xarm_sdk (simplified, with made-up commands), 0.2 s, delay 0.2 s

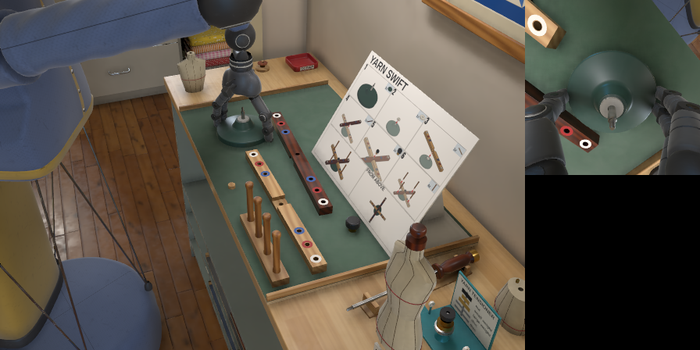R 582 142 32, -1 0 -100, -88 48 1, 139, tips 0 -83 177, 15 78 179, -15 78 179. Camera 760 -1192 862, -8 80 -60, 100 8 -2
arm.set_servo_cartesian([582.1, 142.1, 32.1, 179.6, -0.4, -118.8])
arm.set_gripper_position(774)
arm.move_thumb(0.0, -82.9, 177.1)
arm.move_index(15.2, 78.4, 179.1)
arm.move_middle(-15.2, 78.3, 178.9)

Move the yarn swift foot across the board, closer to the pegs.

arm.set_servo_cartesian([582.1, 141.8, 32.7, 179.7, -0.4, -118.8])
arm.set_gripper_position(833)
arm.move_thumb(0.0, -89.2, 176.8)
arm.move_index(15.2, 84.3, 178.9)
arm.move_middle(-15.2, 84.2, 178.7)
